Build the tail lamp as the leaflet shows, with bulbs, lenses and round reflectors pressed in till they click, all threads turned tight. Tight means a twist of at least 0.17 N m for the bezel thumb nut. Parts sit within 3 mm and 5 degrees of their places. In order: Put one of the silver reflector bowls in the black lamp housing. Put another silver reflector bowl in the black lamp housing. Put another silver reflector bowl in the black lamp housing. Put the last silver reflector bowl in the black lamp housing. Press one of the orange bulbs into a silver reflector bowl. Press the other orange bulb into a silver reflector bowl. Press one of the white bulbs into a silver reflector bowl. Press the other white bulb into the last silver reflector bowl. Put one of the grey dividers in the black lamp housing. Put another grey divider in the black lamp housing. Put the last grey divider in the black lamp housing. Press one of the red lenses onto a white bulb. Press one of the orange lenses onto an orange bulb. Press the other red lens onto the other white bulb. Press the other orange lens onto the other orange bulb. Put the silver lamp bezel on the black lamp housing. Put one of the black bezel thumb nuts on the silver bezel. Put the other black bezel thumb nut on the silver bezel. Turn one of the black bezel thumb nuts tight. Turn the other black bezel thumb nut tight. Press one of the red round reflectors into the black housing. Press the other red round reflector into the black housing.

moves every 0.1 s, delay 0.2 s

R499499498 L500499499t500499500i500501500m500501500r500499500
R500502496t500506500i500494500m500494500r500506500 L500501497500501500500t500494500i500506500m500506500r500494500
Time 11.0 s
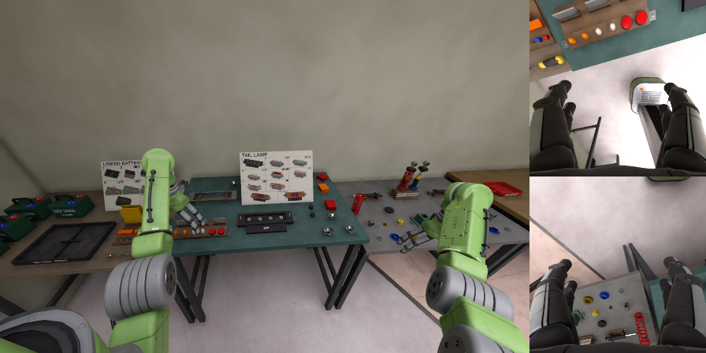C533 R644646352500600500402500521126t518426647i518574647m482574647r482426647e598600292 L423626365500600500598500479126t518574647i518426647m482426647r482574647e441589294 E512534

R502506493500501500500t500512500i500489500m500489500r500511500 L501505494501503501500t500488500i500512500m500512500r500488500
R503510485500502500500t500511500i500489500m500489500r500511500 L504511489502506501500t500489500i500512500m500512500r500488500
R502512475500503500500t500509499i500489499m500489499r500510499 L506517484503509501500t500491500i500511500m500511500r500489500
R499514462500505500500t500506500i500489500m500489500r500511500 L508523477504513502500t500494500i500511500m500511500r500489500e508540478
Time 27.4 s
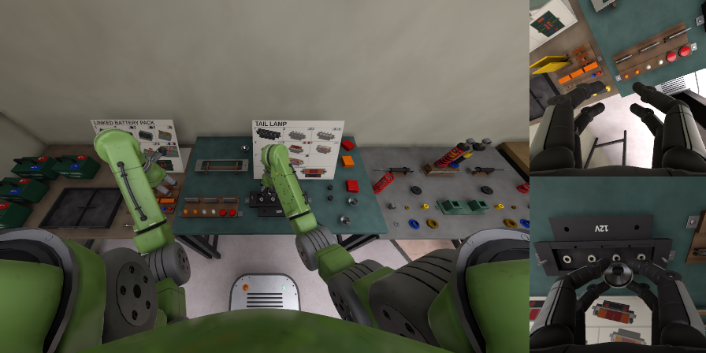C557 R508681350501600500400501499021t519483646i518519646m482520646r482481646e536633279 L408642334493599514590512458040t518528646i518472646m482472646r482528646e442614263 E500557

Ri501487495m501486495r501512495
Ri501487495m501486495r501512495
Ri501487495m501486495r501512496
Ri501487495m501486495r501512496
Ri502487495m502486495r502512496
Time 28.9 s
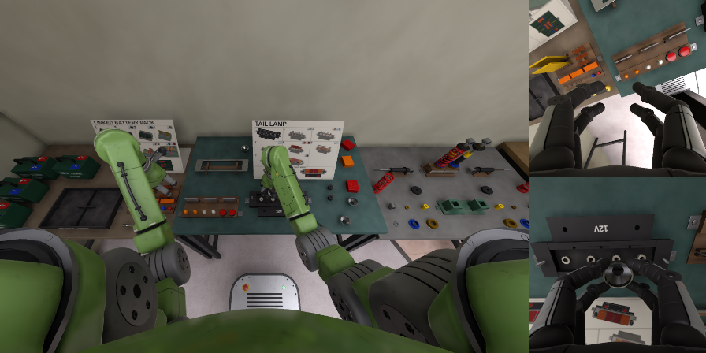C557 R508682350500600500400500499021t519482646i518519645m482520645r482481645e536634278 L408642334493599514590512458040t518528646i518472646m482472646r482528646e442614263 E500557

Ri502487496m502486495r502512496
Ri502487496m502486495r502512496
Ri502487495m502486495r502512496
Rt498510496i502487495m502486495r502512496
Ri502487495m502486495r502512496
Ri502487495m502486495r502512496
R501501499i502487495m502486495r502512496
R501503499i502487495m502486495r502512496
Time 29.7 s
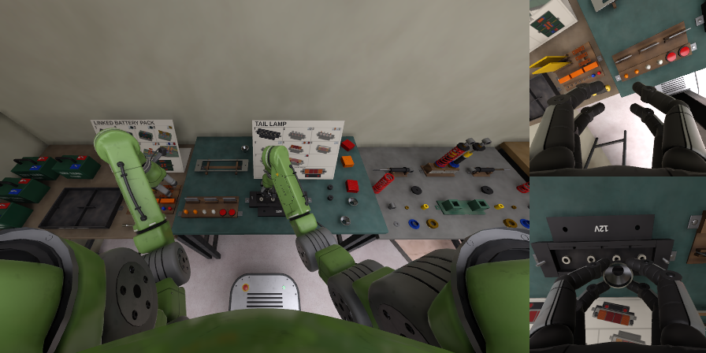C557 R508682350500600500400500499021t519482646i518519645m482520645r482481645e536634278 L408642334493599514590512458040t518528646i518472646m482472646r482528646e442614263 E500557

R501507499i502487496m502486495r502512496
R502513500i502487496m502486495r502512496
R502516500i502487496m502486495r502512496
R502514500i502487495m502486495r502512496
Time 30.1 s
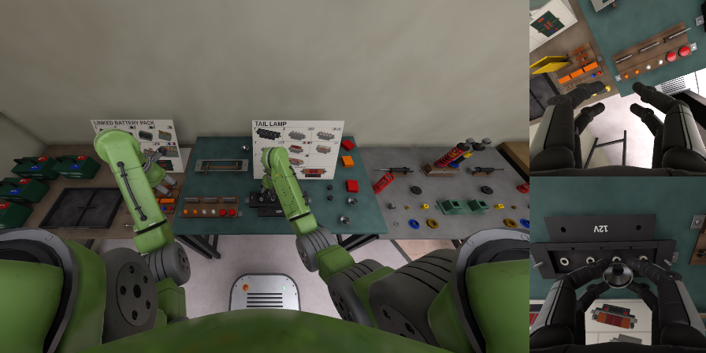C557 R508685350500600500400500499021t519482646i518519645m482520645r482481645e536634278 L408642334493599514590512458040t518528646i518472646m482472646r482528646e442614263 E500557

R502510499i502487495m502486495r502512496
R502506498i502487495m502486495r502512496
R501502499i502487495m502486495r502512496
R501500499i503487495m502486495r503512496
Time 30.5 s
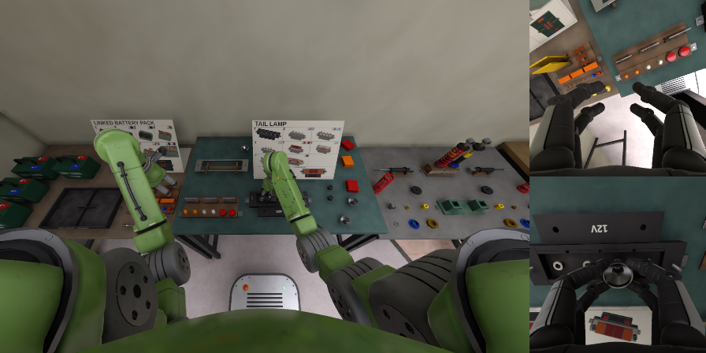C557 R509690350500600500400500499021t519482646i518519645m482520645r482481645e536635278 L408642334493599514590512458040t518528646i518472646m482472646r482528646e442614263 E500557

Ri503487495m503486495r503512496
Ri503487495m503486495r503512496
Ri503487496m503486495r503512496
Ri503487496m503486495r503512496
Ri503487496m503486495r503512496
Ri503487495m503486495r503512496
Ri503487495m503486495r503512496
Ri503487495m503486495r503512496
Ri503487495m503486495r503512496
Ri503487495m503486495r503512496
Ri503487495m503486495r503512496
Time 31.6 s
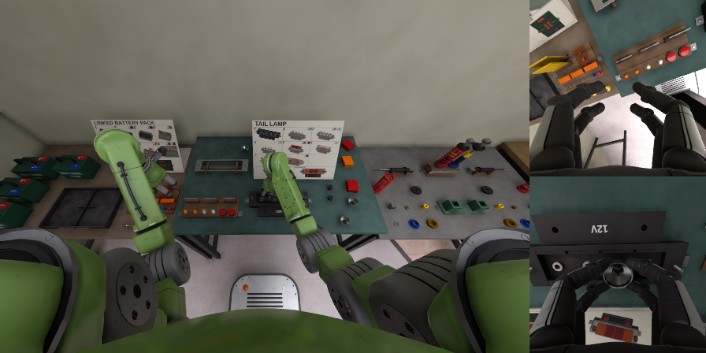C557 R509691350500600500400500499021t519482646i518519646m482520645r482481645e537635278 L408642334493599514590512458040t518528646i518472646m482472646r482528646e442614263 E500557

Ri503487495m503486495r503512496
Ri503487495m503486495r503512496
Ri503487495m503486495r503512496
R501500499i503487495m503486495r503512496
R501502499i503487495m503486495r503512496
R500504499i503487495m503486495r503512496
R500504499i503487495m503486495r503512496
R501504499500499501500i503487495m503486495r503512496
R501504499i503487495m503486495r503512496
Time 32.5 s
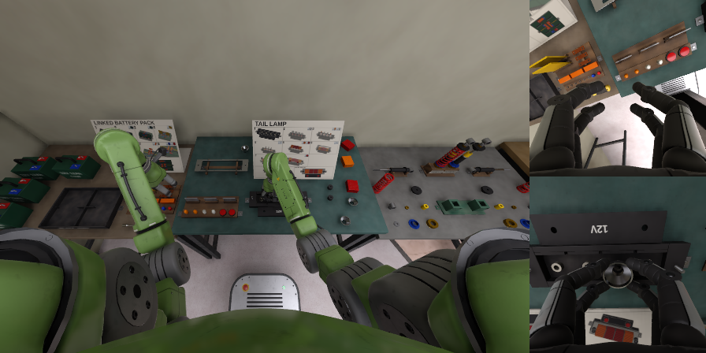C557 R509692350500600500400500499021t519482646i518519645m482520645r482481645e537635278 L408642334493599514590512458040t518528646i518472646m482472646r482528646e442614263 E500557

R501504499500500500500i503487496m503486495r503512496
R500504500i503487496m503486495r503512496
R500505500i503487495m503486495r503512496
R501505499i503487495m503486495r503512496
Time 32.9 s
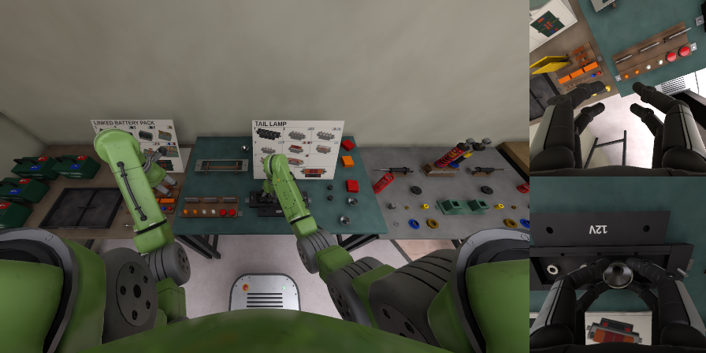C557 R509694350500600500400500499021t519482646i518519645m482520645r482481645e537636277 L408642334493599514590512458040t518528646i518472646m482472646r482528646e442614263 E500557

R501504499i503487495m503486495r503512496
Ri503487495m503486495r503512496
Ri503487496m503486495r503512496
Ri503487496m503486495r503512496
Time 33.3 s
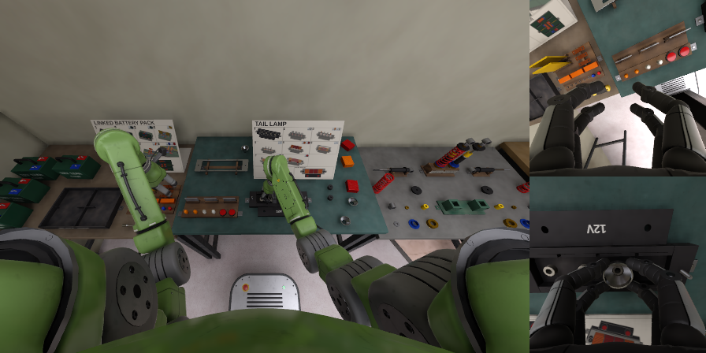C557 R509696350500600500400500499021t519482646i518519645m482519645r482481645e537636278 L408642334493599514590512458040t518528646i518472646m482472646r482528646e442614263 E500557

Ri503487496m503486495r503512496
Rt499506498i502492498m502492498r502507498
R501501498t500501500i500499500m500499500r500501500
Rt500499500i500501500m500501500r500499500
R501500498t500499500i500501500m500501500r500499500
R501499498t500498500i500502500m500502500r500498500
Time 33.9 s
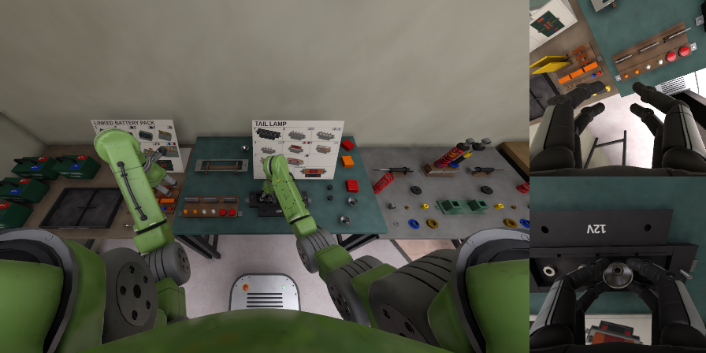C557 R509696350500600500400500499023t519481646i518520646m482520646r482480646e537636278 L408642334493599514590512458040t518528646i518472646m482472646r482528646e442614263 E500557

R501497499t500497500i500502500m500502500r500498500
R501490499t499491500i500508500m500508500r500492500
R502479499t499487500i500512500m500512500r500487500
R510473499t499491500i500509500m500509500r500491500
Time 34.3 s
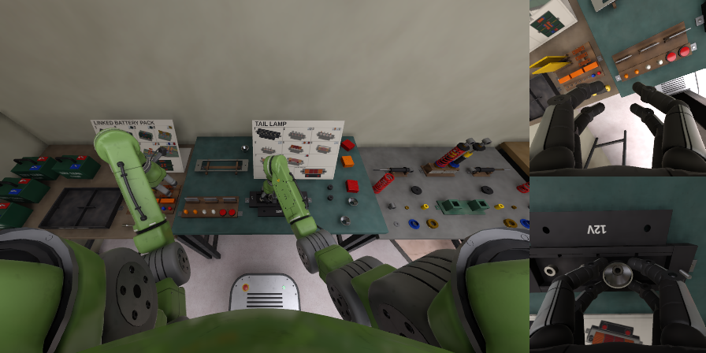C557 R509695350500600500400500499028t519478646i518523646m482523646r482478646e537636277 L408642334493599514590512458040t518528646i518472646m482472646r482528646e442614263 E500557

R529477498t500496500m500504500r500496500
R546484497i500501501r500500501
R558492497
R564497497
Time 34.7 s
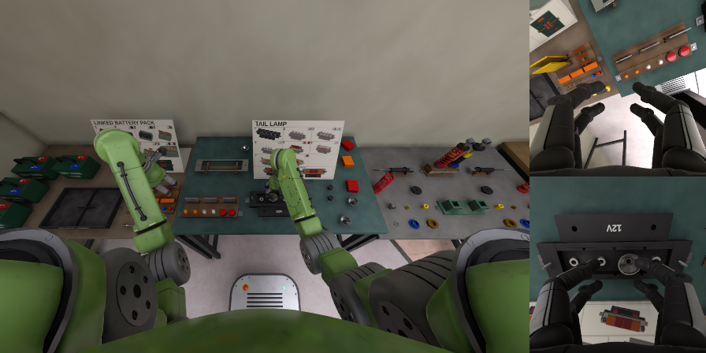C557 R518685349499600501400499499049t518468646i518532646m482532646r482468646e539635277 L408642334494599514590512458040t518528646i518472646m482472646r482528646e442614263 E500557

R566499497
R566499497
R565500496
R565500496
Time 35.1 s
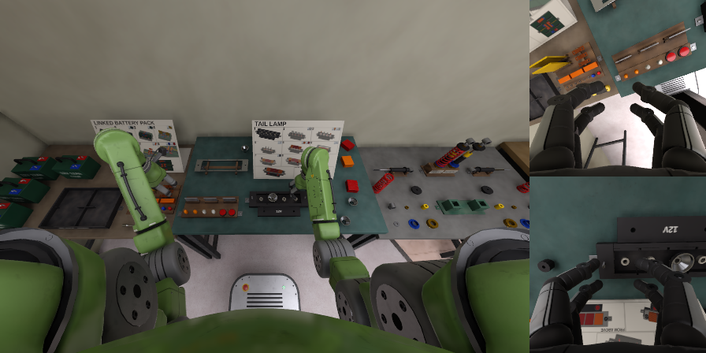C557 R544684349499600500400499499049t519468646i518532647m482532646r482468647e547636273 L408642334493599514590512458040t518528646i518472646m482472646r482528646e441614263 E500557

R565499497
R565499497
R565499497
R563500497
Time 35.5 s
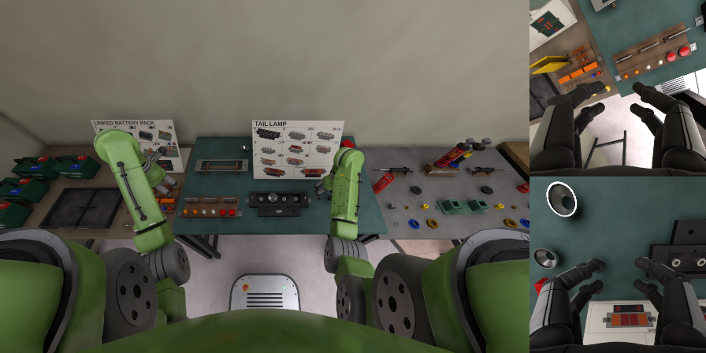C557 R573683348499600500400499499049t519468646i518532647m482532646r482468647e554635273 L408642334494599514590512458040t518528646i518472646m482472646r482528646e441614263 E500557

R555501498
R543503498
R530507498
R518508498500500499500
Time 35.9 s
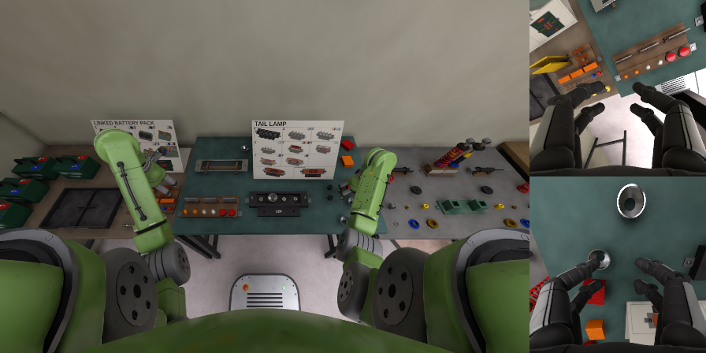C557 R595684347499600500400499499049t519468646i518532647m482532646r482468647e563632278 L408642334493599514590512458040t518528646i518472646m482472646r482528646e441614263 E500557

R508507498
R502504499
hold
hold
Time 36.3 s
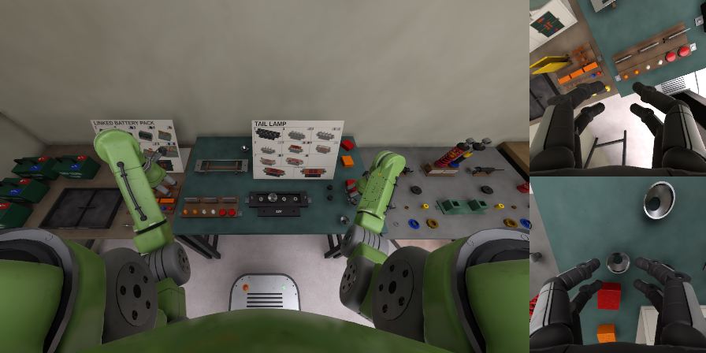C557 R605687346499600500400499499049t519468646i518532647m482532646r482468647e567632279 L408642334493599514590512458040t518528646i518472646m482472646r482528646e441614263 E500557

hold
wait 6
R499500499
hold
R499499499
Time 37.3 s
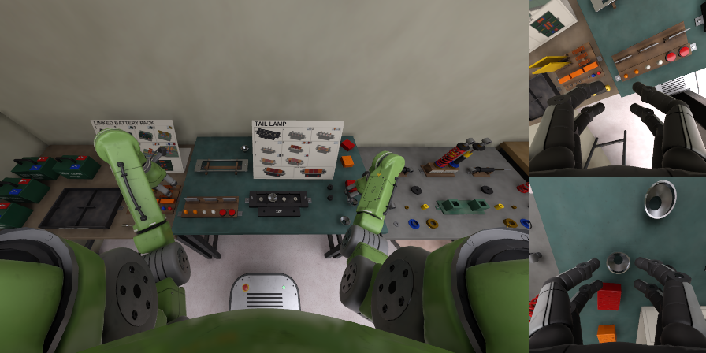C557 R605688346500600500400500499049t519468646i518532647m482532646r482468647e567632279 L408642334493599514590512458040t518528646i518472646m482472646r482528646e441614263 E500557

hold
hold
R499505498
R499511497
R499517497
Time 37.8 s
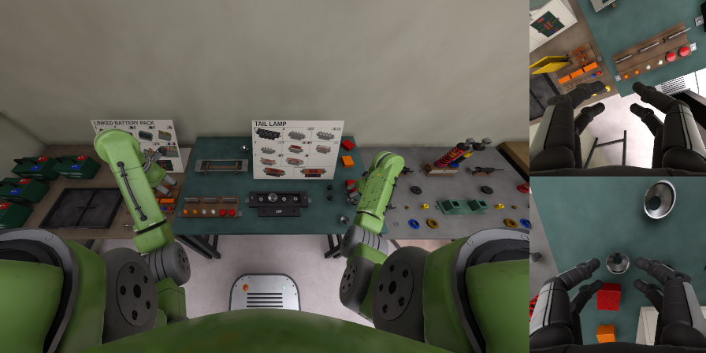C557 R604688346500600500400500499049t519468646i518532647m482532646r482468647e567632279 L408642334493599514590512458040t518528646i518472646m482472646r482528646e441614263 E500557

R500519497
R500513498
R499507499
hold
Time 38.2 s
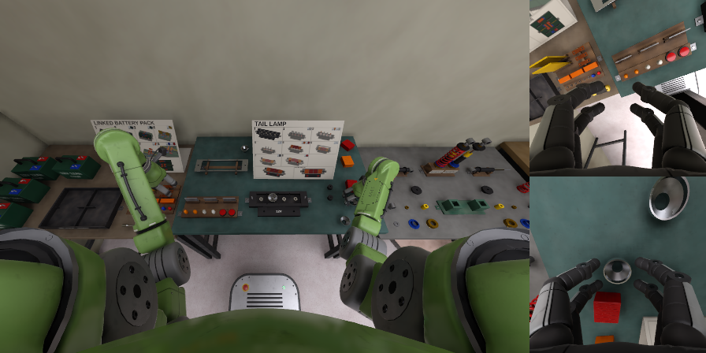C557 R604695345500600500400500499049t519468646i518532647m482532646r482468647e567633278 L408642334493599514590512458040t518528646i518472646m482472646r482528646e441614263 E500557

hold
hold
Rt500505501i500494500m500495501r500506500
Rt500511501i500488500m500490501r500511500
Rt500512500i500487500m500489500r500512500
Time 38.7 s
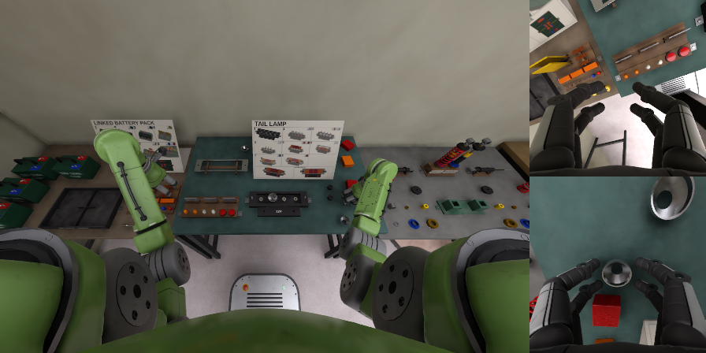C557 R604697345500600500400500499048t519468646i518532647m482532646r482468647e566634278 L408642334493599514590512458040t518528646i518472646m482472646r482528646e441614263 E500557

Rt500512500i500487500m500487500r500512500
Rt500506500i500494500m500494500r500506500
Rt500503499i500495498m500497499r500504499
Rt500507496i500489495m500491496r500510496
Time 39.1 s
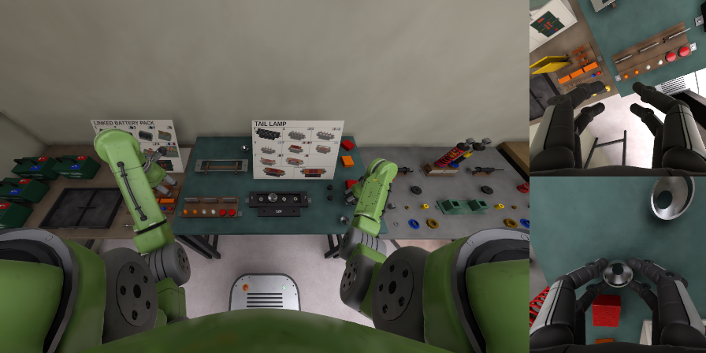C557 R604696345500600500400500499026t519480648i518521648m482522647r482479647e566634278 L408642334493599514590512458040t518528646i518472646m482472646r482528646e441614263 E500557

Rt500511495i500482493m500484494r500516493
Rt500513495i500482493m500483494r500518493
Rt500512496
Rm500483494r500516494
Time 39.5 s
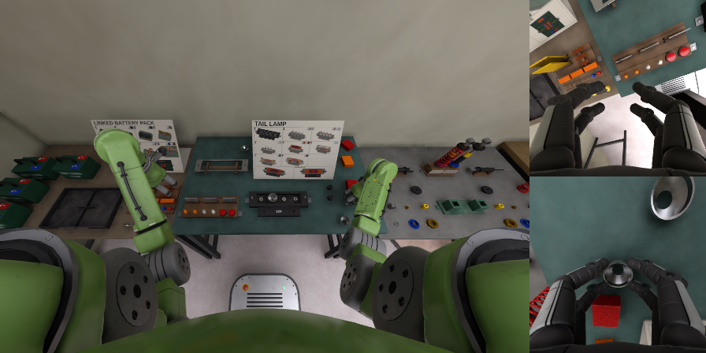C557 R604697345500600500400500499024t519480646i518520647m482521647r482480647e566634278 L408642334493599514590512458040t518528646i518472646m482472646r482528646e441614263 E500557

Rt499509497i500483494
hold
R500496499
R500491499
R500482499
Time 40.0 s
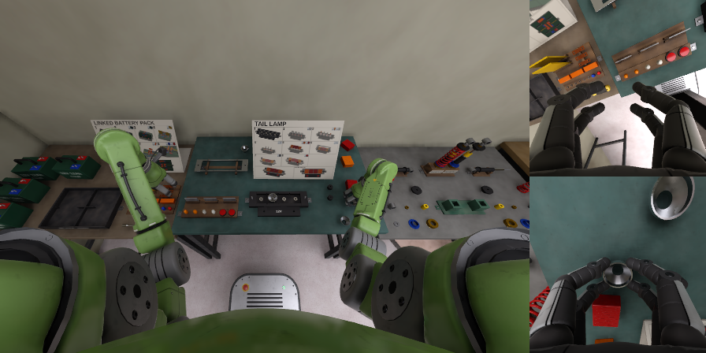C557 R604696345500600500400500499021t520483646i518519646m482521646r482480646e566634278 L408642334493599514590512458040t518528646i518472646m482472646r482528646e441614263 E500557

R500471499
R488467500
R466471501
R447481502
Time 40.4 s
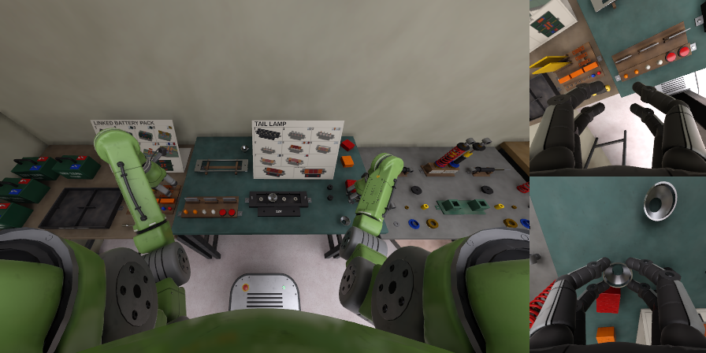C557 R604689345500600500400500499021t520483646i518519646m482521646r482480646e566633278 L408642334493599514590512458040t518528646i518472646m482472646r482528646e441614263 E500557

R436491503
R432498503
R431500503
R431500504
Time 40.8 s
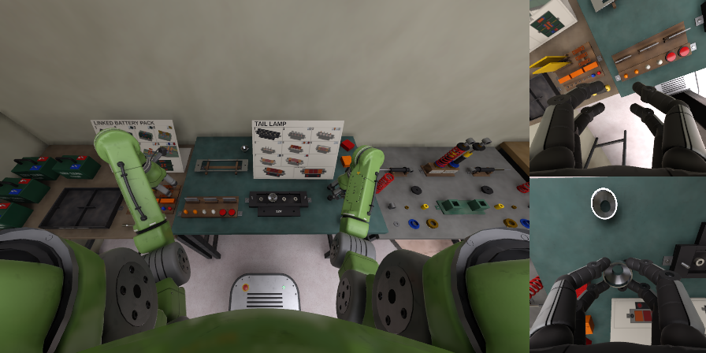C557 R584680347500600500400500499021t520483646i518519646m482521646r482480647e559633275 L408642334493599514590512458040t518528646i518472646m482472646r482528646e441614263 E500557

R431500504
R431501503i501484494m501483494r501517494
R431501503
R437503503
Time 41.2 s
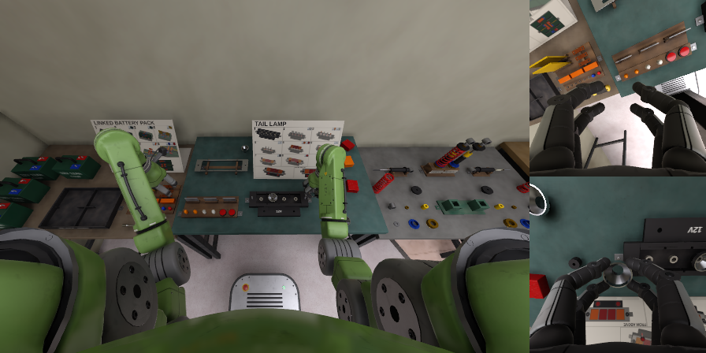C557 R551680349501600500400501499021t520483646i518519646m482521646r482480647e550635273 L408642334493599514590512458040t518528646i518472646m482472646r482528646e441614263 E500557

R446508502
R463515501500501501500t498508497i501484494m501483494r501517494
R482520500i501484494m501483494r501517494
R495518500i501484494m501483494r501517493
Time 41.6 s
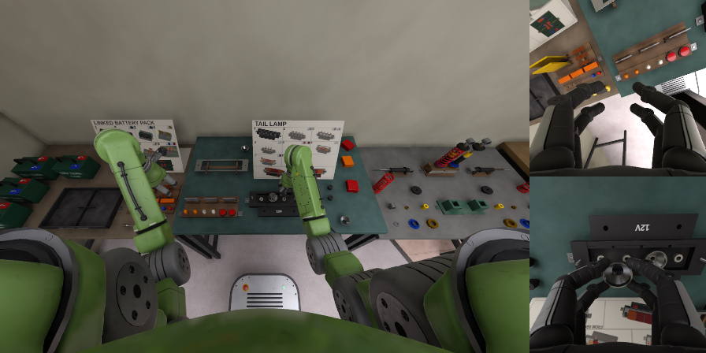C557 R526683350501600500400501499021t520483646i518519646m482521646r482480647e543635276 L408642334493599514590512458040t518528646i518472646m482472646r482528646e442614263 E500557

R500512499i501484494m501483493r501517493
R501505499i501484495m501483494r501517494
R501501499i501484494m501483494r501517493
Ri501484494m501484494r501517493
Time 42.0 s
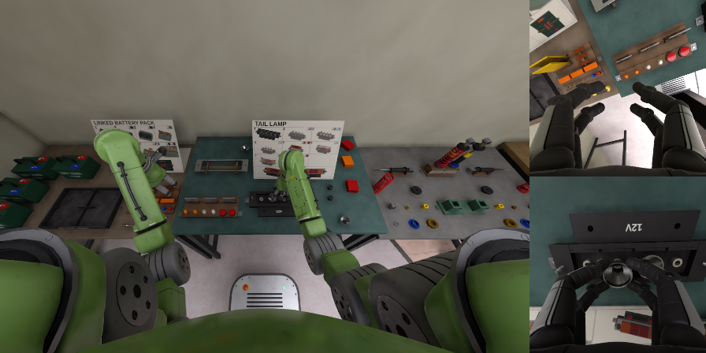C557 R523690350500600499400500500021t519482646i518519646m482521646r482480646e541636276 L408642334493599514590512458040t518528646i518472646m482472646r482528646e441614263 E500557

Ri502484494m502484494r502517493
Ri502484494m502484494r502517493
Ri502484494m502484494r502517493
Ri502484494m502484494r502517493
Ri502484494m502484494r502517494
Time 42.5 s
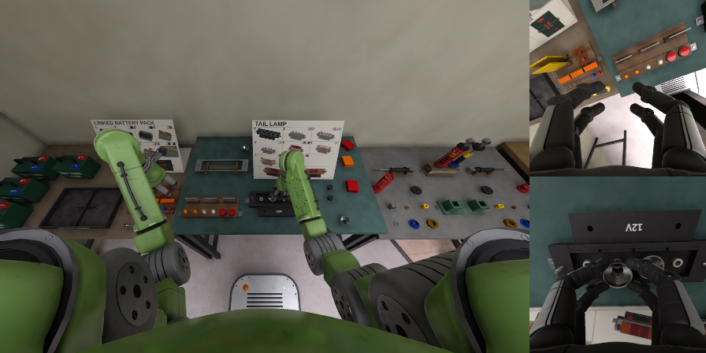C557 R523690350500600500400500500021t519482646i518519646m482521646r482480646e541636276 L408642334493599514590512458040t518528646i518472646m482472646r482528646e442614263 E500557

Ri502484494m502484494r502517494
Ri502484494m502484494r502517494
Ri502484494m502484494r502517494
Ri502484494m502484494r502517494
Ri502484494m502484494r502517494
R501500499i502484494m502484494r502517494
Ri502484494m502484494r502517494
Ri502484494m502484494r502517494
R501499499i502485494m502484494r502517494
Ri502485494m502484494r502517494
Ri502485494m502484494r502517494
Ri502485495m502484495r502517494
Ri502485495m502484495r502517494
Ri502485495m502484495r502517494
Ri502485495m502484494r502517494
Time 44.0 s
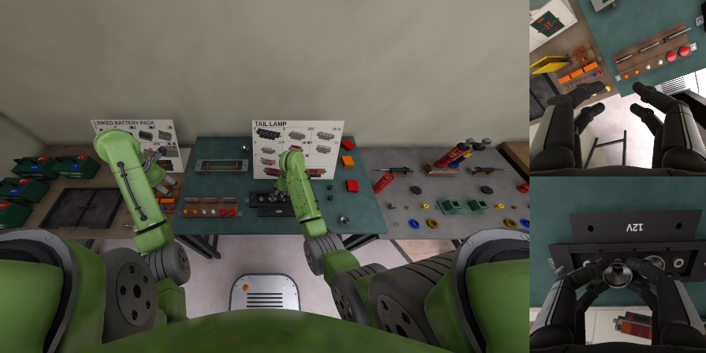C557 R523690350500600500400500500021t519482646i518519646m482520646r482480646e541637276 L408642334493599514590512458040t518528646i518472646m482472646r482528646e442614263 E500557

Ri502484495m502484494r502517494
R500501499i502484495m502484494r502517494
R500504498i502485494m502484494r502517494
R500505498i502485494m502484494r502517494
R500504498i502485494m502484494r502517494
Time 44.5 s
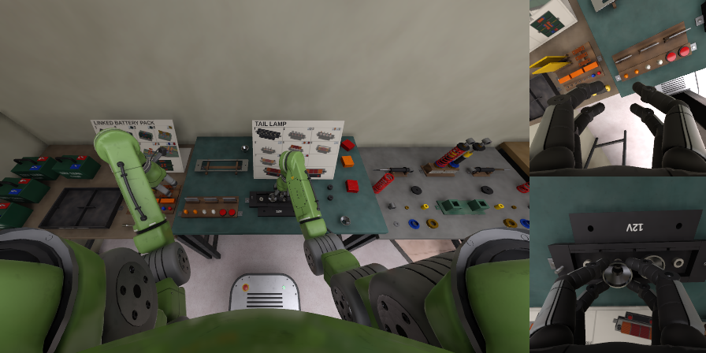C557 R523690350500600500400500500021t519482646i518519647m482521646r482480646e541637276 L408642334493599514590512458040t518528646i518472646m482472646r482528646e442614263 E500557

R500504499i502485494m502484494r502517494
R501505499i502485494m502484494r502517494
R501504499i502485494m502484494r502517493
R500504499i502485494m502484494r502517493
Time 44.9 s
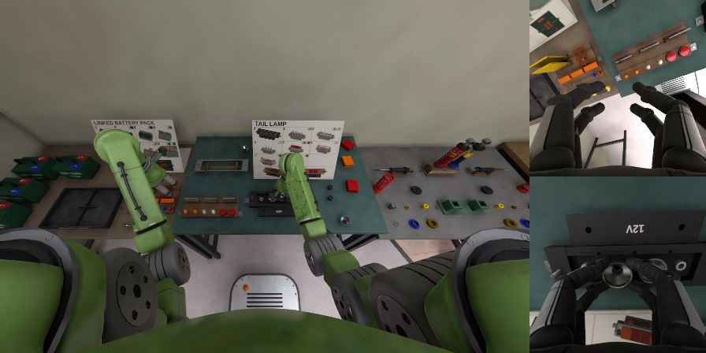C557 R523693350500600500400500500021t519482646i518519646m482520646r482480646e541637275 L408642334493599514590512458040t518528646i518472646m482472646r482528646e442614263 E500557

R500505499i502485494m502484494r502517493
R501504499i502485494m502484494r502517494
R501502499i503485494m502484494r502517494
Ri503485494m503484494r503517494
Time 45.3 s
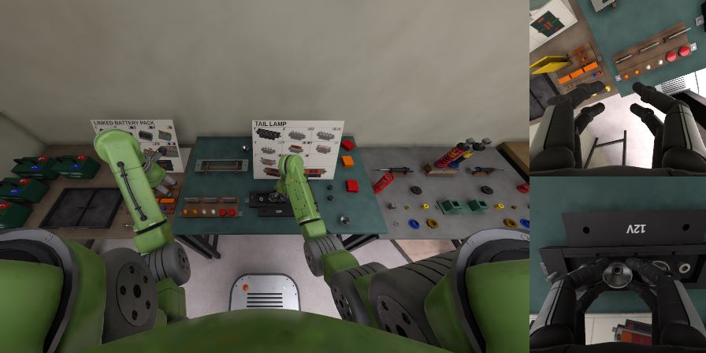C557 R523695350500600500400500500021t519482646i518519646m482520646r482480646e541637275 L408642334493599514590512458040t518528646i518472646m482472646r482528646e442614263 E500557

Ri503485494m503484494r503517494
Ri503485494m503484494r503517494
Rt499508498i502488496m502487496r502514496
Rt499503499i501495499m501495499r501505499
R501500499t500499500i500501500m500501500r500499500
Rt500499500i500501500m500501500
R501500499t500498500i500501500m500501500r500499500
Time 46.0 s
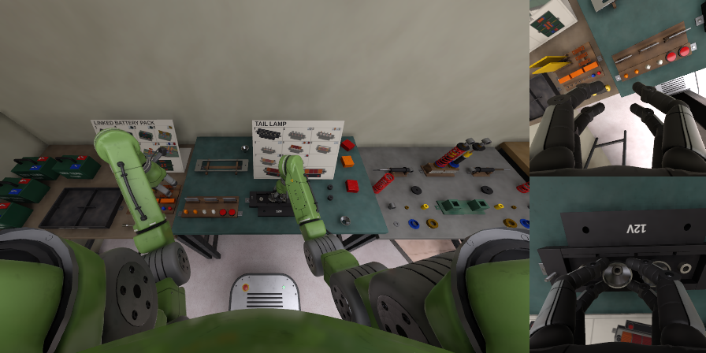C557 R523695350500600500400500500022t519481646i518519646m482521646r482479646e541637275 L408642334493599514590512458040t518528646i518472646m482472646r482528646e442614263 E500557

R501497499t500498500i500502500m500502500r500498500
R501493499t500494500i500506500m500505500r500495500
R502483498t499487500i500512500m500512500r500488500
R505474497t499489500i500510500m500509500r500491500
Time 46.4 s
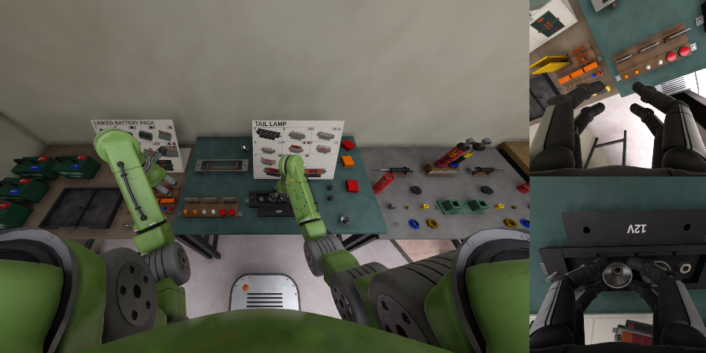C557 R523695350500600500400500500027t519479647i518521647m482524646r482476646e541637275 L408642334493599514590512458040t518528646i518472646m482472646r482528646e442614263 E500557

R522475490t499494500i500506500m500504500r500495500
R541482482
R555490477
R562496475
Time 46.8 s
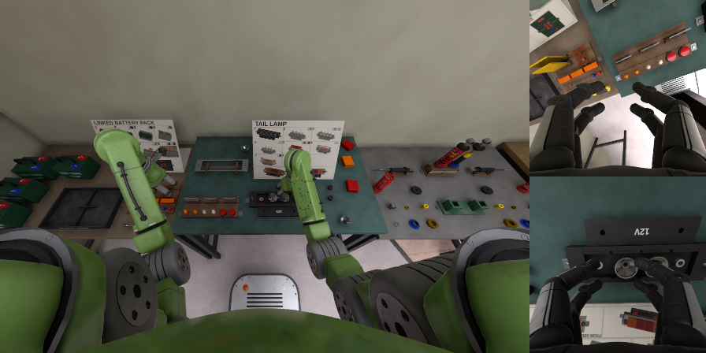C557 R530685347500600500400500500048t518467647i518532647m482532646r482467646e543637273 L408642334494599514590512458040t518528646i518472646m482472646r482528646e442614263 E500557

R565499473
R564500473
R564500473
R563499473
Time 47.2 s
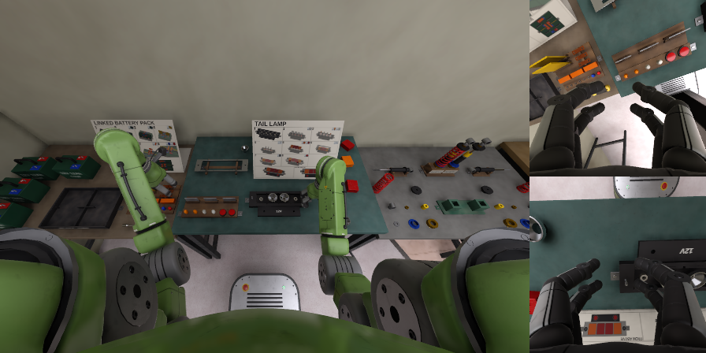C557 R552683338499600500400499500048t518468647i518532647m482532646r482467646e549638263 L408642334493599514590512458040t518528646i518472646m482472646r482528646e441614263 E500557

R557500475
R548502479500499499500
R536507485
R524510490
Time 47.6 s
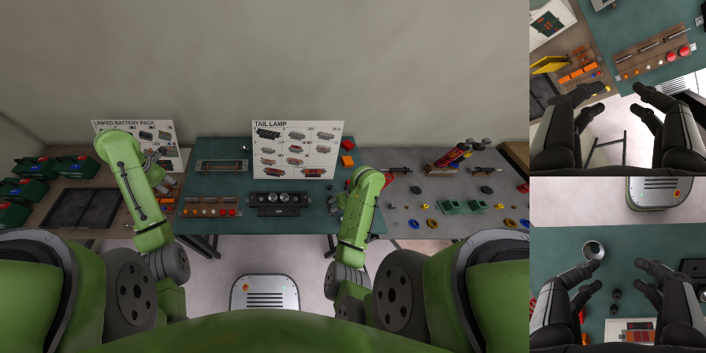C557 R581683326499600500400499499048t518468647i518532647m482532646r482467646e552638257 L408642334493599514590512458040t518528646i518472646m482472646r482528646e441614263 E500557

R513509494
R505506497
R501503499
hold
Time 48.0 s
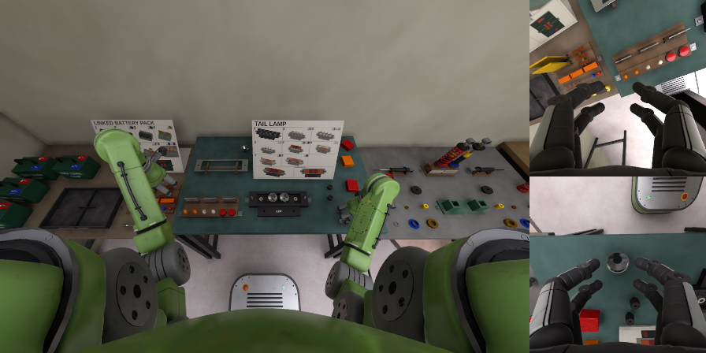C557 R590687323499600500400499499048t518468647i518532647m482532646r482467646e554638256 L408642334493599514590512458040t518528646i518472646m482472646r482528646e441614264 E500557

hold
hold
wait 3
R499506498
R499512497
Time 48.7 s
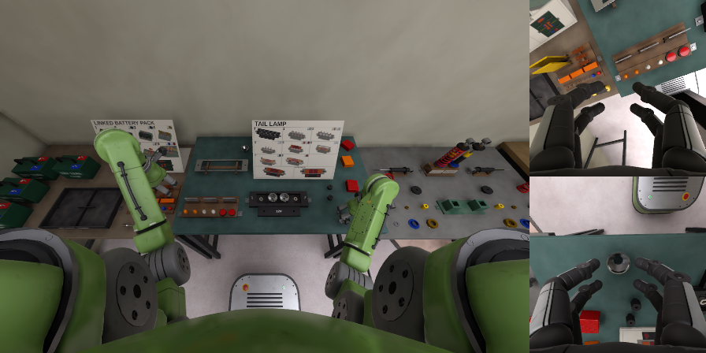C557 R590687323500600500400500499048t518468647i518532647m482532646r482467646e554639256 L408642334493599514590512458040t518528646i518472646m482472646r482528646e441614263 E500557

R499517497
R499519498
R499514499500500499500
R500507499
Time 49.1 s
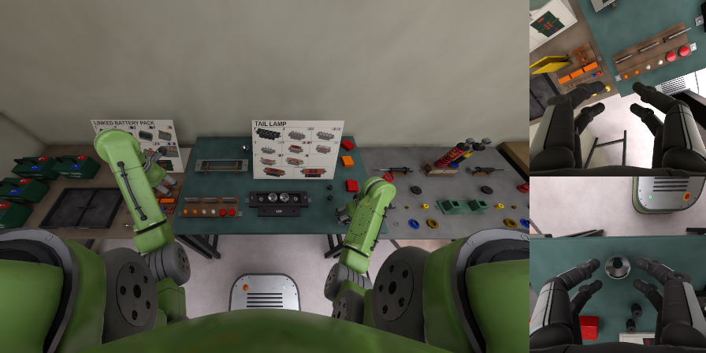C557 R590692322499600500400499499048t518468647i518532647m482532646r482467646e553640255 L408642334493599514590512458040t518528646i518472646m482472646r482528646e441614263 E500557

hold
hold
hold
Rt500506500i500494500m500495500r500505500
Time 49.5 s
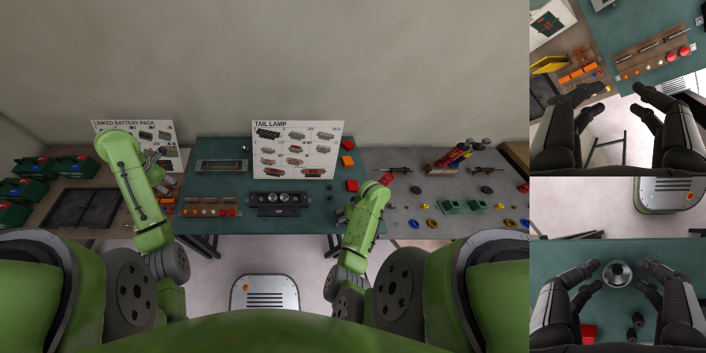C557 R590697322500600500400500499048t518468647i518532647m482532646r482467646e553640254 L408642334493599514590512458040t518528646i518472646m482472646r482528646e441614263 E500557

Rt500511500i500489500m500489500r500511500
R500500499t500512500i500488500m500488500r500512500
Rt500512500i500488500m500488500r500512500
Rt500502499i500496499m500497499r500503499
Rt500505498i500492497m500492497r500507497
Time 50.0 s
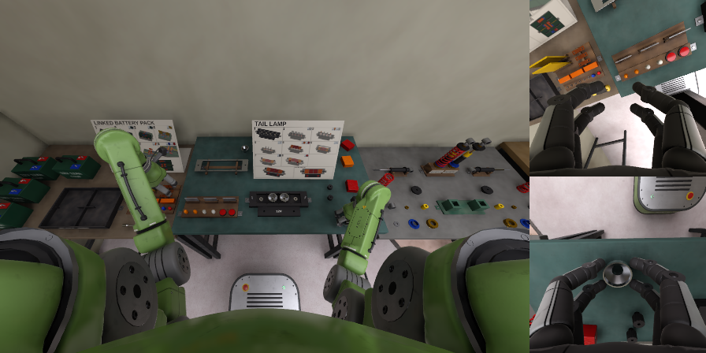C557 R590697322500600500400500499030t518477647i518523647m482523647r482476647e553640254 L408642334493599514590512458040t518528646i518472646m482472646r482528646e441614263 E500557

Rt500509496i500487494m500485494r500513495
Rt500511496i500486494m500484494r500515494
Ri500487495m500486495r500514495
Ri500488496
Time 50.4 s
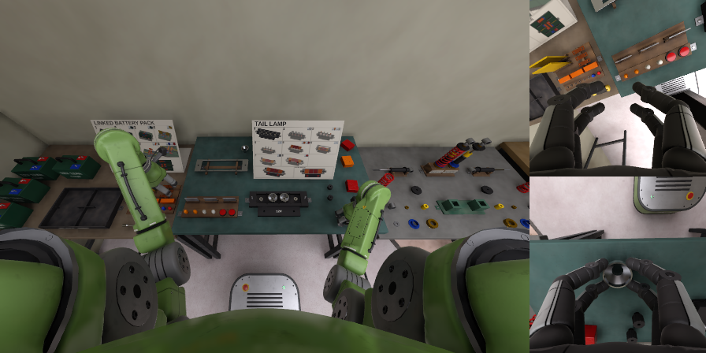C557 R590697322500600500400500499023t518480646i518519646m482520646r482479646e553640254 L408642334493599514590512458040t518528646i518472646m482472646r482528646e441614263 E500557

hold
hold
R500494499
R500487499
